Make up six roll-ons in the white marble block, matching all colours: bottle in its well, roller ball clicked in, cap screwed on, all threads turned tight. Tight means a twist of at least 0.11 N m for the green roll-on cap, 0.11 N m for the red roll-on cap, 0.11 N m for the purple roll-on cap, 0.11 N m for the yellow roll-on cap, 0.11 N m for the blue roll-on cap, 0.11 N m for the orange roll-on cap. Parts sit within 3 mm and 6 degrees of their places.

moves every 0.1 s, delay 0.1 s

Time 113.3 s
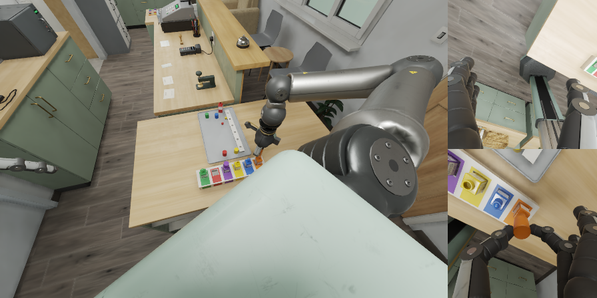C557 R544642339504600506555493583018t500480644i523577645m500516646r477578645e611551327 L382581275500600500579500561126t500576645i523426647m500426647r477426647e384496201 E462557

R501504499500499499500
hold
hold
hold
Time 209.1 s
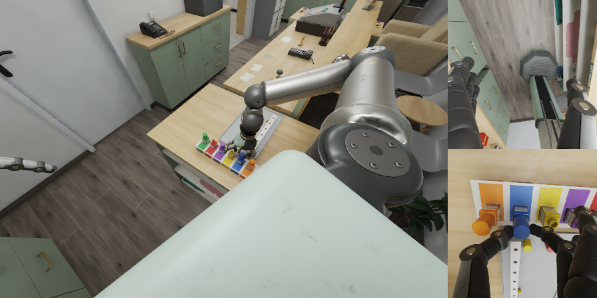C557 R523650339495600502412495548018t500480644i523578645m500516646r477584643e595552341 L382580275500600500579500561126t500576645i523426647m500426647r477426647e385495201 E462557

R501500499500545500500
R501500499500541499500
R501501500500530499500e493499505
R500500500500516500500
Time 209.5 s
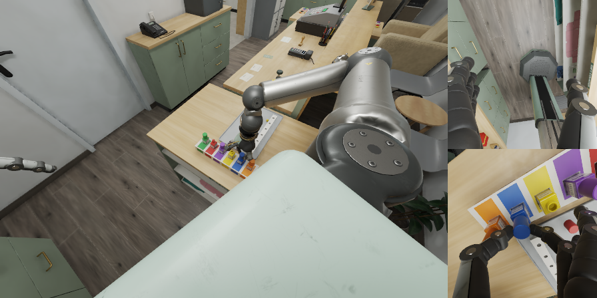C557 R523650339498600504452495588018t500480644i523578645m500516646r477584643e594553342 L382580275500600500579500561126t500576645i523426647m500426647r477426647e385495201 E462557

R500500499
R501500499500501500500
hold
hold
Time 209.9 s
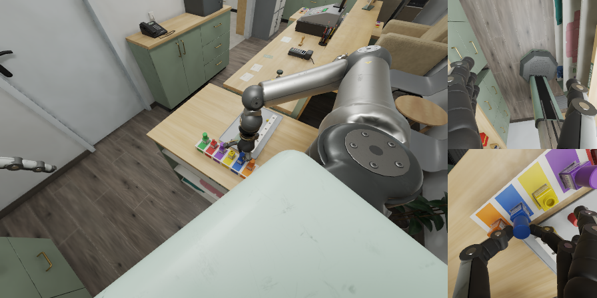C557 R523650339498600504461495592018t500480644i523578645m500516646r477584643e593552343 L382580275500600500579500561126t500576645i523426647m500426647r477426647e385495201 E462557

Rt500513495m500483493r500504497
R500499499t500504499m500494499r500501499
Rt500499500m500500501r500501500
R500499499501498500500m500501500
R500498499502494501500t500499500
R501498498503487502500t500499500m500501499
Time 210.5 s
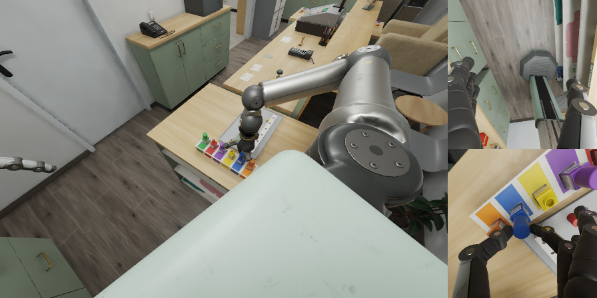C557 R523650339498600505458494591022t500478644i523578645m500518647r477583644e593552343 L382580275500600500579500561126t500576645i523426647m500426647r477426647e385495201 E462557

R501498497502474502500t500497500i500505498m500504499r500504498
R501498498501462501500t500494500i500511494m500507500r500508495
R500499499500453500500t500494500i500514492r500509494
R500500500500448500500t500496500i500514492r500512491
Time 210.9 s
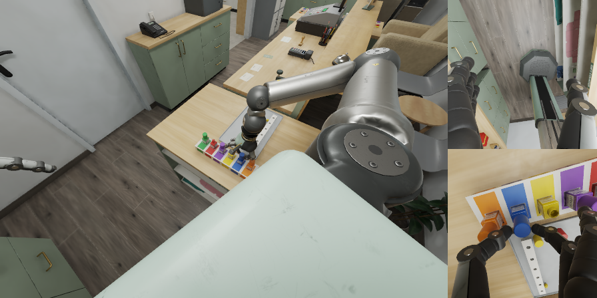C557 R524649338493600505423491563030t500475644i523584642m500522646r477588641e597552340 L382580275500600500579500561126t500576645i523426647m500426647r477426647e385495201 E462557

R500500500500445501500t500499500i500513491e505498497
R500499500500444501500i500511492r500505496
R501499499500444500500i500508494r500504497
R500499499500444500500r500504497
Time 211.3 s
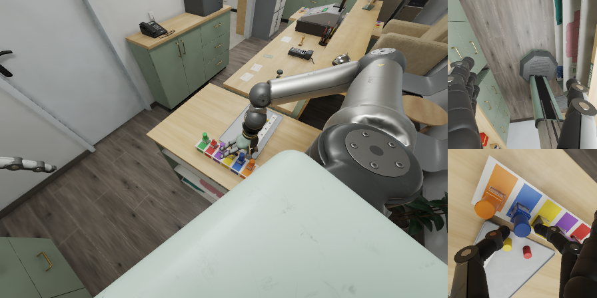C557 R524650338491600499402491485035t500472644i523599632m500525646r477596635e599552339 L382580275500600500579500561126t500576645i523426647m500426647r477426647e385495201 E462557

R499499500500445501500i500502498e491496507
R500499499500444501500r500504496
R500499500500444500500i500502498r500504496
R500500499500443500500i500503497r500503497
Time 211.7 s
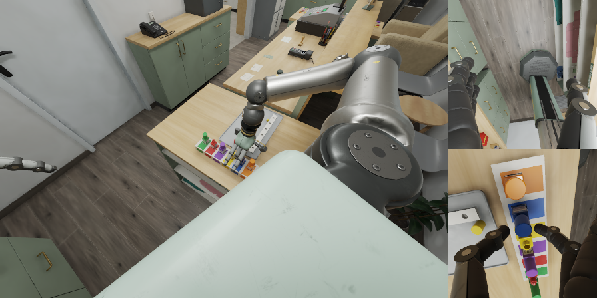C557 R524649339495600492446491416035t500473644i523600631m500525646r477600632e596551340 L382580275500600500579500561126t500576645i523426647m500426647r477426647e385495201 E462557

R500499499500445500500
R500499498500446500500e484496510
R500499499500445501500
R499499499500444501500
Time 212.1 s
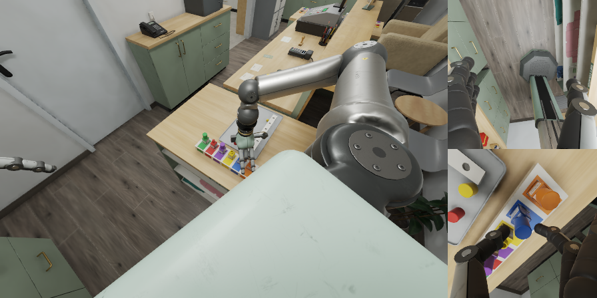C557 R524650338503600491527491404035t500473644i523600631m500525646r477602629e590550344 L382580275500600500579500561126t500576645i523426647m500426647r477426647e385495201 E462557

R499499498500444500500e485497507
R500499498500444500500
R500499499500444501500
R500500498500445501500e493498504
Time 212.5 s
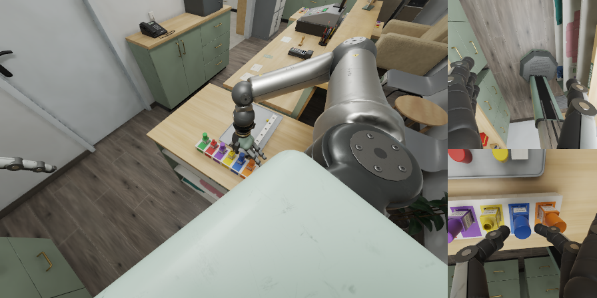C557 R523650338508600496590491457035t500473644i523600631m500525646r477602629e585549347 L382580275500600500579500561126t500576645i523426647m500426647r477426647e385495201 E462557

R501500498500445500500
R500499498500445500500
R501499498500445501500e500498500
R501499499500445501500
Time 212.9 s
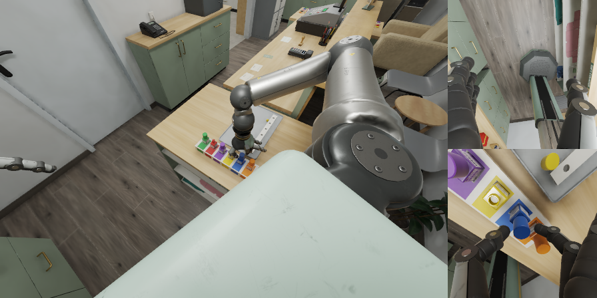C557 R523650338508600503592491539035t500473644i523600631m500525646r477602629e583549348 L382580275500600500579500561126t500576645i523426647m500426647r477426647e385495201 E462557

R501499498500445501500
R501499498500446501500
R501499499500456500500
R500499499500470500500e503497498
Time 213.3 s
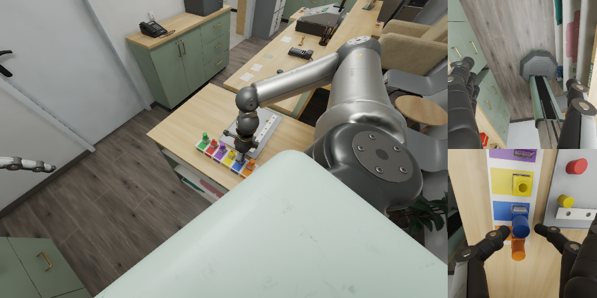C557 R524649338503600508535491593035t500473644i523600631m500525646r477602629e587549346 L382579275500600500579500561126t500576645i523426647m500426647r477426647e385495201 E462557

R500500499500484500500
hold
hold
hold
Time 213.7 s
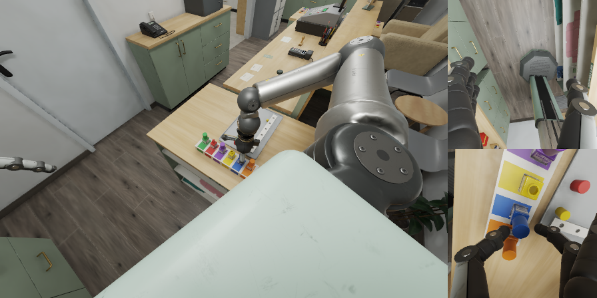C557 R524650338502600509515491598035t500473644i523600631m500525646r477602629e588548346 L382580275500600500579500561126t500576645i523426647m500426647r477426647e385495201 E462557

R500499498i500502498m500499500
R500500497t500504500m500495500
hold
Rm500495500
Rt500504500i500503497m500495500
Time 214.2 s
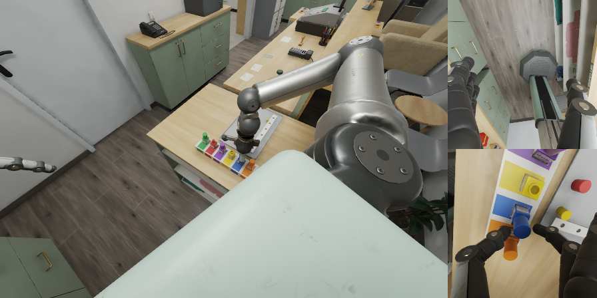C557 R523650338502600509515491598030t500475644i523600632m500522646r477602629e588548346 L382580275500600500579500561126t500576645i523426647m500426647r477426647e385495201 E462557

R500499498500501500500t500504500m500495500
R500499499500511500500m500495500
R500500499500524500500t500504501m500499500
R500500499500540500500t500504499i500503498m500491497r500499501
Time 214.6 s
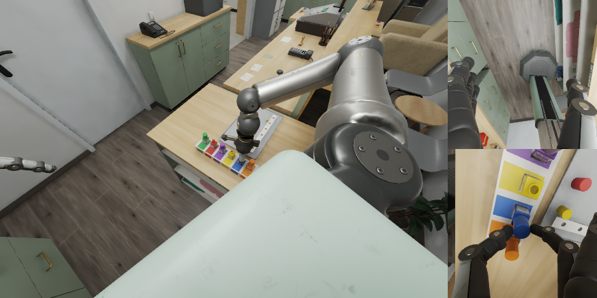C557 R523650338502600508522491597022t500478645i523599632m500518647r477602629e587548346 L382580275500600500579500561126t500576645i523426647m500426647r477426647e385495201 E462557

R500500500501552500500t500510496i500499500m500481492r500495504
R500500500501558499500t500515493i500496503m500473487r500494505e488499506 Le500500501
R500500499500559499500i500494505m500476488r500494505
R499499500500558500500t500516494i500494505m500475489r500494505
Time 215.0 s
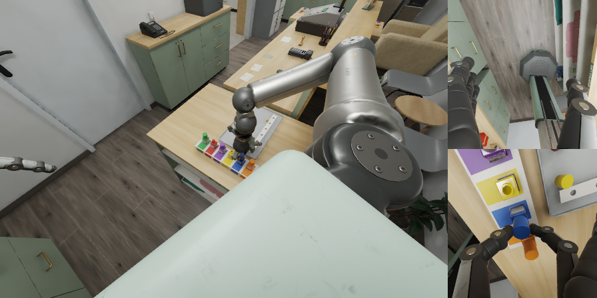C557 R523650338507600505581491558019t500480644i523598633m500516646r477599632e583549348 L382580275500600500579500561126t500576645i523426647m500426647r477426647e385495201 E462557

R500499499500559500500i500493505r500493505e500500501
R501499500501558499500i500494504r500493505
R501499500501558499500i500494504r500493504
R500499499500559500500i500494504r500493504
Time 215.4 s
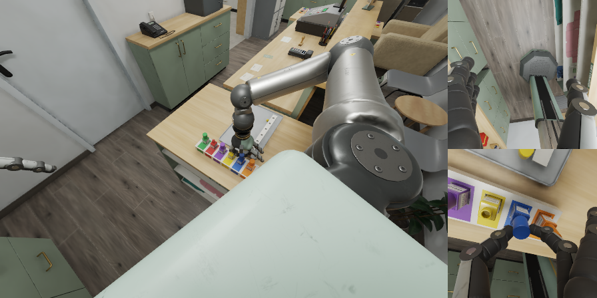C557 R523650338509600498596491474018t500480644i523591639m500516646r477592638e583549348 L382580275500600500579500561126t500576645i523426647m500426647r477426647e385495201 E462557

R500499500500559500500i500494503r500493504e511501495
R501499500500558500500i500497502r500493504
R501499499500558499500i500498501r500493504
R501500499500558499500i500497501r500494503
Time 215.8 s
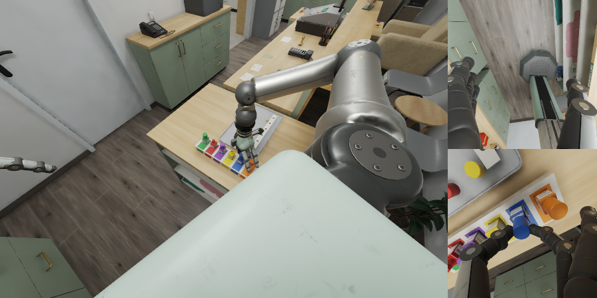C557 R523650338503600492540491409018t500480644i523584642m500516646r477584642e589550345 L382580275500600500579500561126t500576645i523426647m500426647r477426647e385495201 E462557

R501500499501558500500i500499501e512500493
R501499499501558500500i500498501
R501499498500557500500
R501500498500558500500i500502499
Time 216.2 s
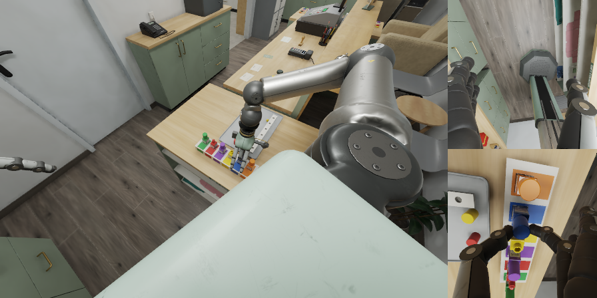C557 R523651338496600492454491412018t500480644i523584643m500516646r477578645e595551342 L382580275500600500579500561126t500576645i523426647m500426647r477426647e385495201 E462557

R501499498500558499500i500501499
R501499498500558499500
R501500499500559500500i500501499
R500500498500558500500i500499500e498499502
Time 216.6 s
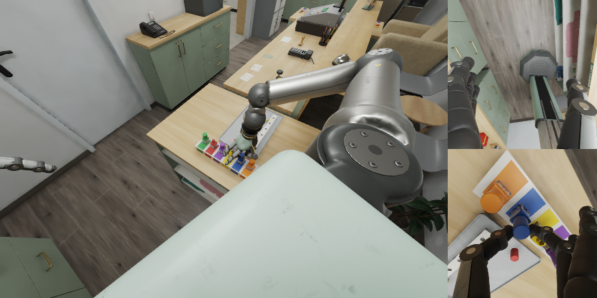C557 R523651338492600498402492480018t500480644i523583643m500516646r477578645e598552339 L382580275500600500579500561126t500576645i523426647m500426647r477426647e385495201 E462557

R500499498500559500500i500497501
R500499498500558499500
R500499498500556499500i500496502
R500499498500546500500
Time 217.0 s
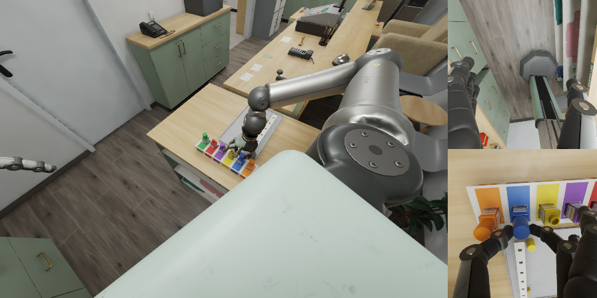C557 R523651338493600505422491562018t500480644i523581644m500516646r477578645e597552340 L382580275500600500579500561126t500576645i523426647m500426647r477426647e385495201 E462557

R500499498500532500500e489498506
R501499498500517500500
R500499499500505500500
hold
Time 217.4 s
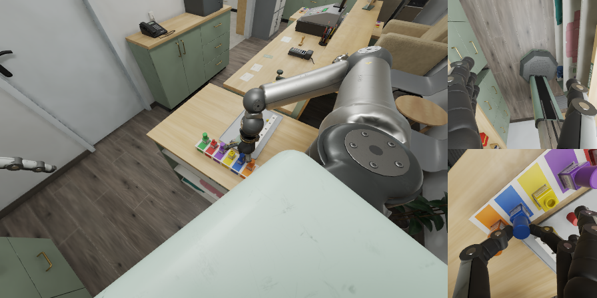C557 R524651338496600508463491592018t500480644i523579645m500516646r477578645e594552342 L382580275500600500579500561126t500576645i523426647m500426647r477426647e385495201 E462557

hold
Rt500512496i500499500m500481492
R500498499t500504499i500499500m500493498
Rt500499500i500501500m500501500
Ri500501500
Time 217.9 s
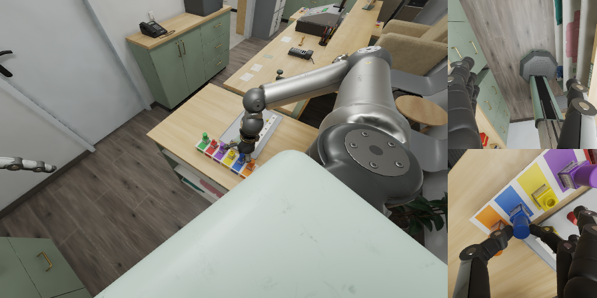C557 R523651338497600508463492593020t500479645i523577645m500516647r477578645e594552342 L382580275500600500579500561126t500576645i523426647m500426647r477426647e385495201 E462557

R501498499500495500500t500499500
R501498499500487500500m500500499
R500498499500475500500t500497500m500502500
R500499499500462500500t500494500i500508496m500508500r500508496
